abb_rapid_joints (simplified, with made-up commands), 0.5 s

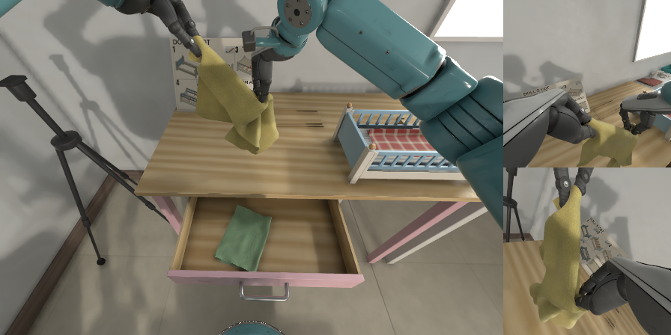R joints 96 15 -64 82 58 -85 43, 609 -22 1072, -1 5 -100, 95 30 1, 0, tips 15 37 125, 21 51 126, 4 51 125. L joints 109 39 -73 83 95 -64 50, 609 108 1173, -8 -57 -82, -99 14 0, 0, tips 12 -42 124, 22 -46 124, 3 -50 127. Torso joints 261. Base. Head 0 49. Camera 165 0 1313, 66 0 -75, 0 -100 0
T_ROB_R: MoveAbsJ [96.4,15.4,-64.3,81.6,58.3,-84.9,43.1], v10, fine, tool0;
T_ROB_R: g_MoveTo 0.0;
T_ROB_R: Set_thumb [15.2,36.6,124.7];
T_ROB_R: Set_index [21.0,50.6,125.7];
T_ROB_R: Set_middle [3.5,51.0,124.9];
T_ROB_L: MoveAbsJ [109.1,39.0,-72.9,82.8,94.6,-64.3,49.8], v10, fine, tool0;
T_ROB_L: g_MoveTo 0.0;
T_ROB_L: Set_thumb [11.6,-42.1,124.1];
T_ROB_L: Set_index [21.7,-46.4,124.4];
T_ROB_L: Set_middle [3.4,-49.9,126.8];
Set_torso [260.9];
Set_base [0.0,0.0,0.0];
Set_head [0.0,48.6];

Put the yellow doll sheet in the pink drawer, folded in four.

T_ROB_R: MoveAbsJ [96.3,15.4,-64.3,81.7,58.3,-84.9,43.1], v10, fine, tool0;
T_ROB_R: g_MoveTo 39.4;
T_ROB_R: Set_thumb [15.2,18.0,124.5];
T_ROB_R: Set_index [21.1,75.3,125.0];
T_ROB_R: Set_middle [4.2,72.9,124.8];
T_ROB_L: MoveAbsJ [109.1,39.0,-72.8,82.7,94.6,-64.4,49.7], v10, fine, tool0;
T_ROB_L: Set_thumb [20.3,-77.6,104.9];
T_ROB_L: Set_index [17.2,-23.8,111.4];
T_ROB_L: Set_middle [5.2,-34.0,118.2];
Set_base [0.1,0.2,0.0];
